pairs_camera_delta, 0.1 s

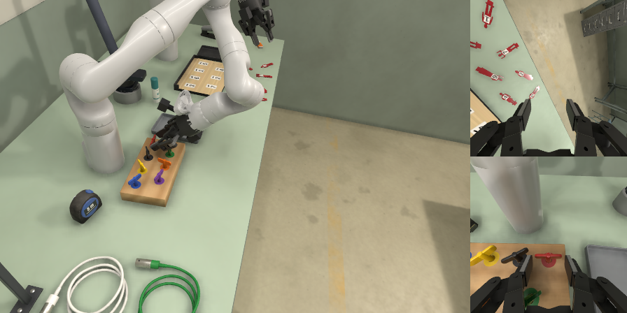R -221 -51 944, -80 36 48, 11 -70 71, 50. L 98 -428 1155, 39 80 45, 73 3 -68, 56. Camera 717, 9 -70 -71

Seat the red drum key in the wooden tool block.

R: position x=+0 y=-4 z=-4 grip=+6 | L: position x=+0 y=+0 z=+0
